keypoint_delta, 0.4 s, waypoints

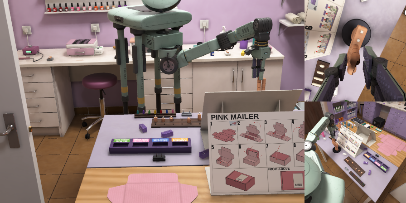R 504 571 1691, 0 100 0, -32 0 95, 27. Base. Camera 830, -1 38 93, 100 4 0

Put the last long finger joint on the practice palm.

R475482503 B500500500
